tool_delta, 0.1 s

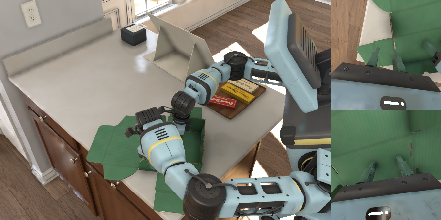R 42 954 888, -10 99 2, 18 0 98, 59. L -35 870 702, 9 100 0, 54 -5 84, 35. Base. Camera 969, 0 66 75, 100 0 0

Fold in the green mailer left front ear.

R499499509500500500501 L539496493501494466500 B500500500
